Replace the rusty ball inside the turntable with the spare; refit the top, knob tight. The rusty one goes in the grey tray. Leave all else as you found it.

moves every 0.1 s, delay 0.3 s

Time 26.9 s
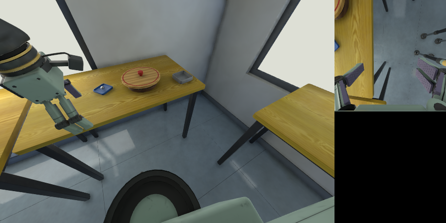C548 R437559305504599516550512414120e419539217

hold
R500498500
R500493500e500493500
R500486500e500486500
R500479500e500480500
R500475500e500477501
R500473500e500475501
R500475500e500476501
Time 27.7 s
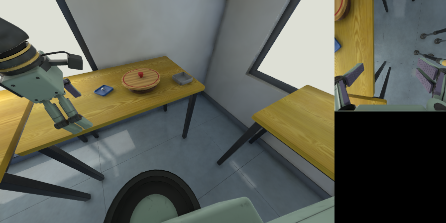C548 R437558305504599516550512414120e419540217

R500477500e500477500
R500479500e500478500
R500479500e500478499
R500478500e500477500
R500477500e500477500
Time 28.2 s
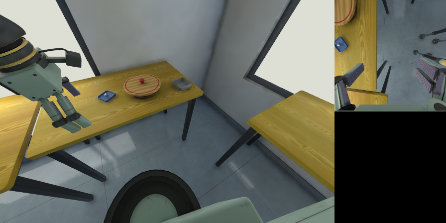C548 R437557305504599516550512414120e419540217

R500479500e500478500
R500477500e500477500
R500478500e500478500
R500481500e500480499
R500489500e499485498
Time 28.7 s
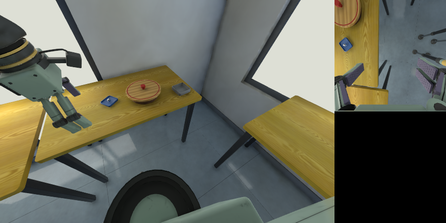C548 R437557305504599516550512414120e419540217

hold
R500499500
hold
hold
hold
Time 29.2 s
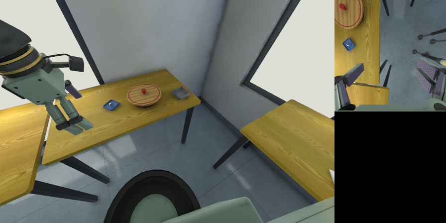C547 R437559305504599516550512414120e419540217

hold
Re493510507
Re486519514
Re485520516
hold
hold
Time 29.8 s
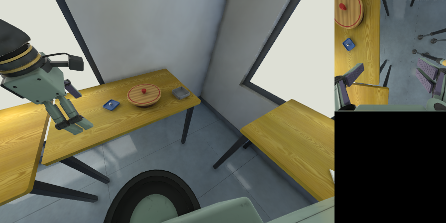C547 R437559305504599516550512414120e418541218

hold
B500499501
B501496505
B502490511
B503483519
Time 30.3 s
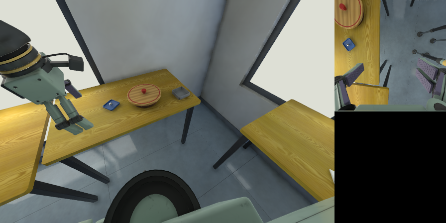C548 R438559305504599516550512414120e414546221

B505477525
B506472531
B507468536
B508464542
B509461544
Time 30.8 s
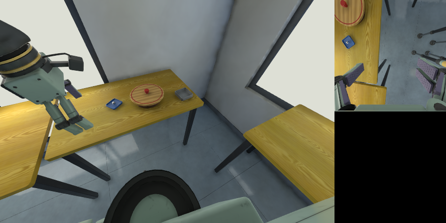C547 R437559305504599516550512414120e413546222

B510458547
B511456550
B510457549
B510458549
B510459547
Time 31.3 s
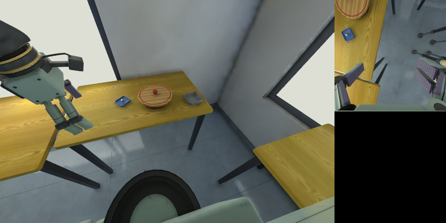C548 R437559305504599516550512414120e413546222

B510460545
B509462542
B507467538
B506472532
B505477527
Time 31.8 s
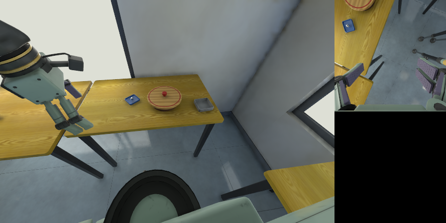C548 R437559305504599516550512414120e413546222

B504482520
B502488513
B501495506
hold
hold
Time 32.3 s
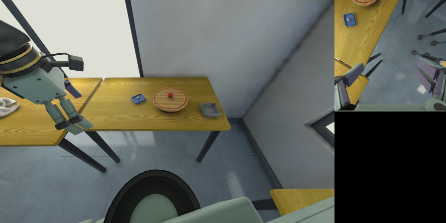C548 R437559305504599516550512414120e414546221

hold
hold
hold
hold
R504505512504505506460e505491497
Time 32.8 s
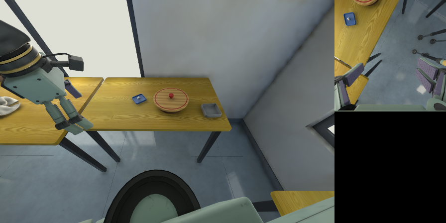C548 R437559305504599516550512414120e414546221

R508510525509511513460e505488499
R512516539513517520460e499494509
R515519547517521525460e491507520
R517521552519523527460e487515527
R520521554519524528460
R522520553517524525466
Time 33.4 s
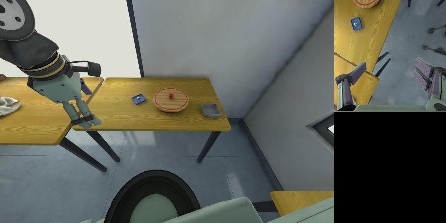C547 R440563314491596526535528411108e415543223

R525521552514524522500
R528521550507523516500
R531523550501522511500
R532523549498521508500
R533524549497521507500
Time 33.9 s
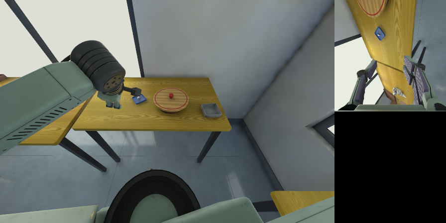C548 R450573341470574560480557420062e410547237

R535524548497520507500
R537524546497520507500
R537523543494521507500
R538523541489523507500
R538523538482525507500e523504558
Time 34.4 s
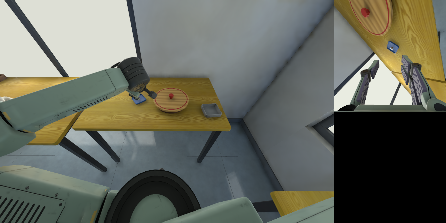C548 R466585366482572567444549433056e411546263

R537522534475526506500e530506563
R538521532471526506500e540508568
R539520531470527506500
R537520528473525505500
R533517525476522505500
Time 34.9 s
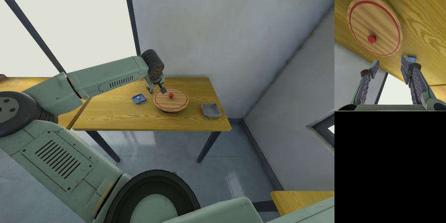C548 R483596384496583555418529450056e421548292

R526513519481517504500
R518509513487512503500
R508504507494507502500
R502501503
hold
